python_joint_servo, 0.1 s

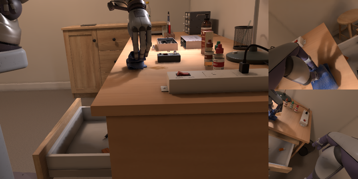R joints -44 37 108 -58 20 55, 477 137 960, 0 0 -100, 80 60 0, 106, tips 16 -12 136, 28 115 137, 5 116 138, -18 116 134. L joints 50 32 100 -130 -31 62, 470 543 798, 0 0 -100, -93 36 0, 0, tips 16 -41 138, 23 -58 139, 6 -57 138, -12 -53 134. Camera 1140 126 942, -81 48 -32, 52 85 -5
right.servo_j([-0.772, 0.650, 1.884, -1.012, 0.344, 0.955])
right.gripper.move(0.106)
right.move_thumb(0.016, -0.012, 0.136)
right.move_index(0.028, 0.115, 0.137)
right.move_middle(0.005, 0.116, 0.138)
right.move_ring(-0.018, 0.116, 0.134)
left.servo_j([0.878, 0.562, 1.752, -2.275, -0.533, 1.084])
left.gripper.move(0.000)
left.move_thumb(0.016, -0.041, 0.138)
left.move_index(0.023, -0.058, 0.139)
left.move_middle(0.006, -0.057, 0.138)
left.move_ring(-0.012, -0.053, 0.134)

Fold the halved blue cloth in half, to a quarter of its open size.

left.servo_j([0.835, 0.601, 1.676, -2.345, -0.553, 1.167])
left.move_thumb(0.021, -0.078, 0.120)
left.move_index(0.021, -0.034, 0.128)
left.move_middle(0.005, -0.046, 0.132)
